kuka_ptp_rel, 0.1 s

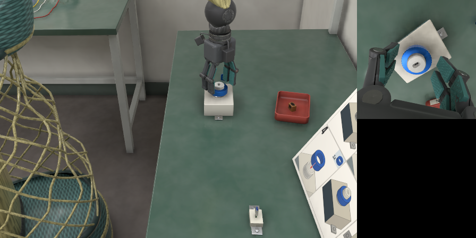R joints 122 11 -2 108 -18 -14 83, 675 -314 85, 0 0 -100, 97 25 0, 70. Torso joints 789. Base. Camera 220 -1298 764, 25 76 -60, 94 -34 -4

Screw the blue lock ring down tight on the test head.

PTP_REL {A1 1.85, A2 0.09, A3 -0.20, A4 0.91, A5 0.25, A6 -0.92, A7 -0.35}
GRIP(90.3)
